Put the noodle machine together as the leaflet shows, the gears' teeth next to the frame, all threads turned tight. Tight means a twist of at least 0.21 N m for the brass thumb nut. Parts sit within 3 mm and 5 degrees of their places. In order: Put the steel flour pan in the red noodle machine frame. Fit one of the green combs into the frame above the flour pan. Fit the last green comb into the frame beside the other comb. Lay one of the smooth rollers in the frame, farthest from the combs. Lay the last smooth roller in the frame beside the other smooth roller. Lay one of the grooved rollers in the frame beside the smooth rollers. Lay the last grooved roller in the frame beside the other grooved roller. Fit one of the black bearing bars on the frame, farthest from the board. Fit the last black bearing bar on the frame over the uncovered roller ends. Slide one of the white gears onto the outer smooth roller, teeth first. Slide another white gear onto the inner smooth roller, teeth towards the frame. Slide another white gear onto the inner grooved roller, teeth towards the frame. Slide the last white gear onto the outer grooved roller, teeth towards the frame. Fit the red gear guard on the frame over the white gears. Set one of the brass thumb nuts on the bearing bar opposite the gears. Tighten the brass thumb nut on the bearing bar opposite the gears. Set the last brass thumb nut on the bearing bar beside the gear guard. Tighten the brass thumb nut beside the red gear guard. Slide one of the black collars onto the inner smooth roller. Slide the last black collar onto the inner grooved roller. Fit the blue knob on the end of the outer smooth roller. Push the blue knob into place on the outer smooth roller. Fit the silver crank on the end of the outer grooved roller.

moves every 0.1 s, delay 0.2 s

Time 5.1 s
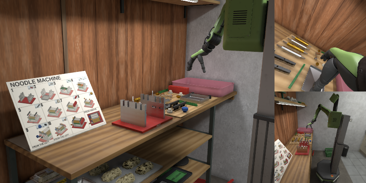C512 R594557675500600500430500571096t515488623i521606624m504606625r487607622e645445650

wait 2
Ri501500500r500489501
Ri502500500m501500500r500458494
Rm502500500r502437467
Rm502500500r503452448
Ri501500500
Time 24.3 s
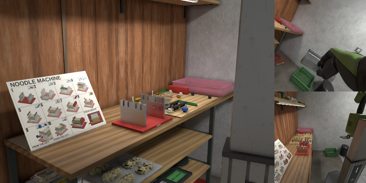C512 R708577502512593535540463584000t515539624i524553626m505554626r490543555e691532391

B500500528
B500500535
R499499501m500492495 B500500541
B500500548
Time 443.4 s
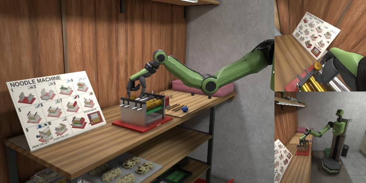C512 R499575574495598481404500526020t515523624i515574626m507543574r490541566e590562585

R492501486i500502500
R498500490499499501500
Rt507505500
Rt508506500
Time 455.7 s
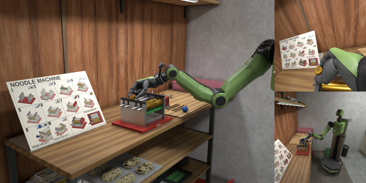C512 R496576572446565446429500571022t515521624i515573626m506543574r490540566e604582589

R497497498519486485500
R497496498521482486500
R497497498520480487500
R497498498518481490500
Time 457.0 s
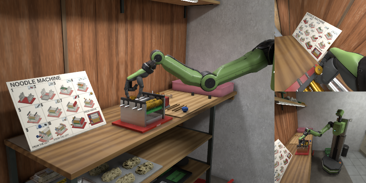C512 R495575572495598480403500526022t515521624i515573626m506543574r490540566e588559584

R500500499
Rt500503500i500495500
Rt500504500i500494500
Ri500494500
Rt500503501i501493500
Rt500503500i501498499
Rt499500500i500496499
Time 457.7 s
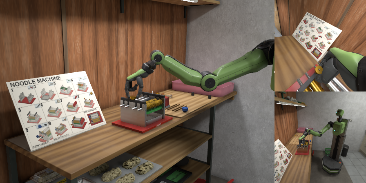C512 R495575572495598480403500526016t515525624i515569626m506543574r490540566e588559584

Rt501513496i502483495m500500499r500500499
Rt503527491i505470489m500500497r500500497
Rt504536485i507462482
Rt504532487i507466485m500500497r500500497
R500499499t504533486i507465484m500500497r500500497
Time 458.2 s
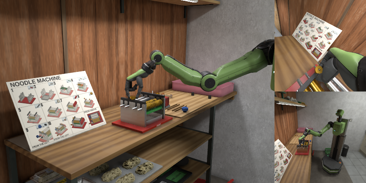C512 R495575572495598480403500526012t515527624i515566625m506543572r490540564e588559584

Rt504532487i507466485m500500497
Rt504533486i507465484m500500497r500500497
Rt504535485i507464483m500500497
R501499499497503501500m500500497r500501497
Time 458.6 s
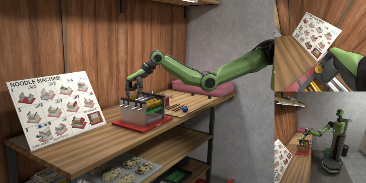C512 R495575572495598480403500526012t515528624i515565625m507544569r490541561e588559584

R501500499494508502500m500500497
R501500499492510503500
R501500500491511503500t506535485m500501498r500501499
R501500500491511504500
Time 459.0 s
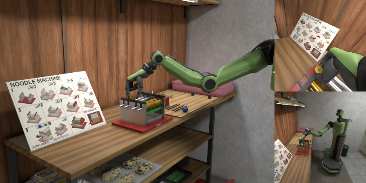C512 R495575572491596475405500533012t514528624i515565625m507544565r490541557e589560584

R502500500491511504500
R502501500490511505500
R502501500491510505500
R502501500492508505500t511534485i507463482r500501499
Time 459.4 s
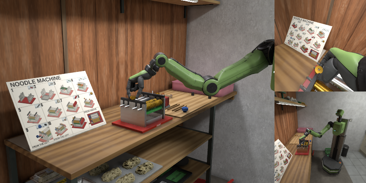C512 R495575572483593466411500545011t511529624i515565626m507545563r490542556e591565585

R501501500493507504500
hold
Rt514533486i507463482
hold
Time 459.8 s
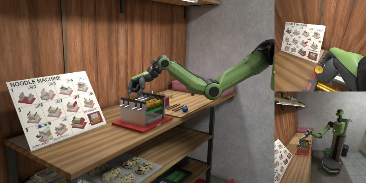C512 R496575572472586458417501556011t509530623i515566626m507545563r490543556e594570586

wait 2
R500501500496504503500
R501501500493507506500t514533485
R502502501491508508500
R502502501490508508500
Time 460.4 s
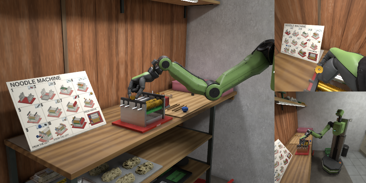C512 R495576572468584456419500559011t513529624i515566626m507545563r490543556e595571586

R502502501490508508500
R502502501490507508500
R502502501491506508500
R502501501493505507500
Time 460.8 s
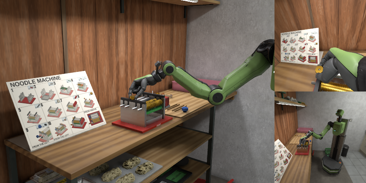C512 R496576572454573449425500567011t514529623i515566626m507545563r490543556e600577587

R501501501496503504500
hold
R500500501499501500500
hold
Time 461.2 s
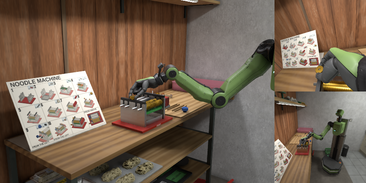C512 R496576571446565446429500570011t514529623i515566626m507545563r490543556e604582588

hold
R500500499500500500500
Rt511533485i507463482
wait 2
Rt508520493i504476492
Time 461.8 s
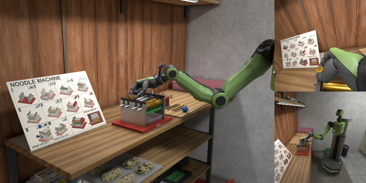C512 R496576571446564446428499570011t514530623i515567626m507545563r490543556e604582588

Rt501503499i500496499
Rt500499500i500501500
Rt500497500i499501500
Rt500496500i500502499
Rt500494500i500504499m500500502r500499502
Rt501495501m500499505r500499505
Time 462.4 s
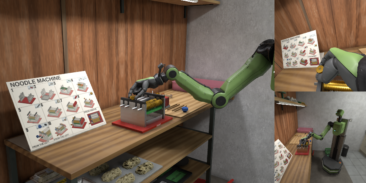C512 R496576571446564445428500570015t514528623i515570626m507545563r490543556e604582588

Rt501496501i500501500m500498507r500499505
Rt501498501m500499507r500499505
Rm500500505r500499505
Rr500499504
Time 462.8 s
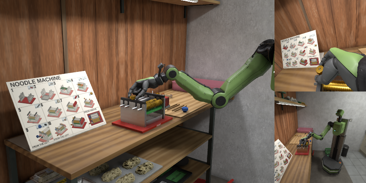C512 R496576571446564445429500570022t514522624i515573625m507543569r490542561e604582588

Rm499501502r500499503
hold
R500499501503499498500m500500501
R499498502508496492500
R497497502515491487500
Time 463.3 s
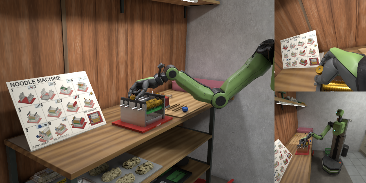C512 R496576571446564446429500570022t515521624i515573625m506544574r490540566e604582588

R496497499521485483500
R496497498523480483500
R497496498522479486500
R498498498519480489500
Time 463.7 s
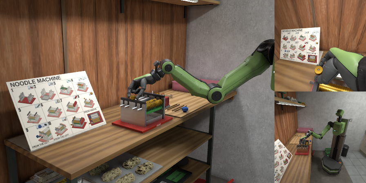C512 R495576572465582455420499561022t515521624i515573625m506543574r490540566e597573587

R499498498515483493500
R499499499510487496500
hold
hold
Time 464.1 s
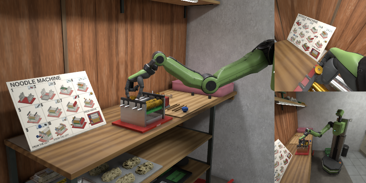C512 R495575572489595471407500538022t515521624i515573625m506543574r490540566e589561585

R500500500500500500500
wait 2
R500500499
R499500498t500504500i500496500
Rt500505500i500495500
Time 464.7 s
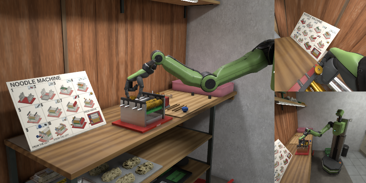C512 R495575572493597477405500530022t515521624i515573625m506543574r490540566e589560584

Ri500495500
Rt500504500i500494500
Rt500499500i500494500
Rt501508499i501491498
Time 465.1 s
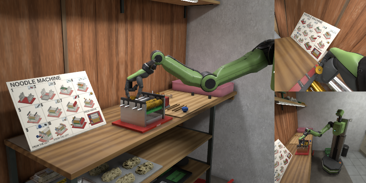C512 R495575572493597477405500530016t515525624i515569626m506543574r490540566e588559584

Rt503526491i504474490m500500497r500500498
Rt505542481i507461479r500500497
Rt506545476i509458475m500500497r500500497
Rt506546476i509456474m500500497r500500497
Rt506543479i508459477m500500497r500500497
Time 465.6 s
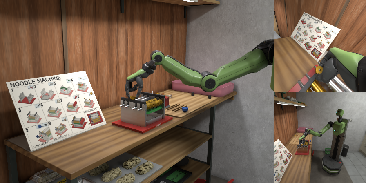C512 R495575571493597477405500530012t515527624i516565625m507543572r490540564e588559584

Rt505535485i506464483m500500497r500500497
Rt507538482i507460479m500500497r500500497
Rt508542478i509457476m500500497r500501497
Rt508544476i509456474m500500497
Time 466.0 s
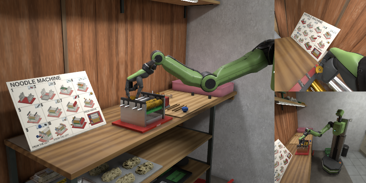C512 R495575571493597477405500530011t513528624i516566625m507544568r490540560e589560584

R500500501499502501500m500500497r500501498
R500500502496505502500t508544477m500501498r500501499
R500500503494508502500t509543477
R501500503493510503500m500501499r499501499
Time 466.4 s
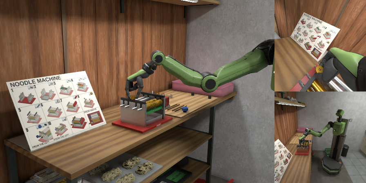C512 R495575571492597476405500531011t513529623i515567625m507544564r490542557e589560584

R501500503492510504500
R501500504492510504500
R502500504492510504500
R502500504491510505500
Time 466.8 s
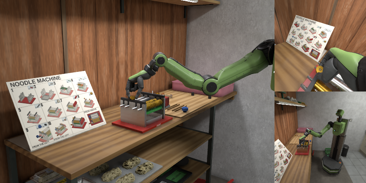C512 R495576571484593467410500543011t514530623i515566625m507545563r489543556e591564585

R502500504492509505500
R502500505494507504500
R502500505496505503500
hold
